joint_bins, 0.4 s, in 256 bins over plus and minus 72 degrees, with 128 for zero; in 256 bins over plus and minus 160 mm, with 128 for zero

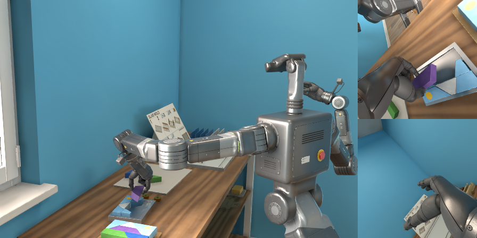R joints -1 43 75 135 -84 63 -106, 282 -398 461, 63 77 8, 73 -62 29, 96, tips 15 -12 123, 21 106 124, 4 106 125, -13 107 122, -28 104 102. L joints 77 82 -79 86 112 -91 -137, 376 488 89, 37 2 -93, 67 69 28, 19, tips 15 -24 124, 16 -69 125, 7 -45 63, -10 -43 56, -22 -42 51. Torso joints 297. Base. Camera -971 1384 736, 76 -62 -21, -63 -78 2

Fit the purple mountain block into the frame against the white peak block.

128 128 128 128 128 128 128 255 128 128 128 128 128 128 128 128 128 128 128 128 128 128 128 124 134 126 128 126 129 110 8 128 128 128 128 128 128 128 128 128 128 128 128 128 128 128 128 128 128 128
